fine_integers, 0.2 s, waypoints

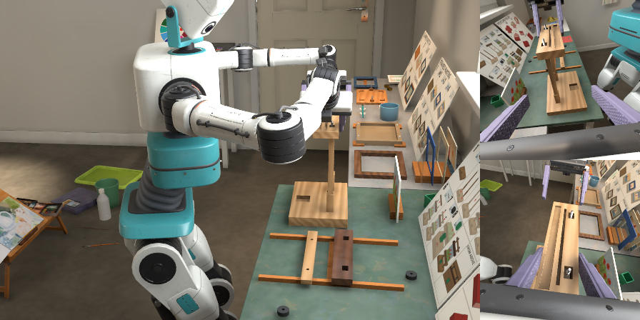R 435 -52 276, 20 70 -68, 96 -27 0, 68. L 495 195 236, -23 -83 -50, -96 27 0, 128. Base. Camera 62 -1485 796, 8 92 -38, 99 -11 -4
43538,-5181,27606,-20058,-15138,-8671,6783,49546,19541,23598,13222,-17483,7657,12800,0,0,0

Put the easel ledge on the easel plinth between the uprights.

43572,-5090,25703,-20034,-15125,-8700,5781,49535,19539,23602,13220,-17484,7660,12800,0,0,-1
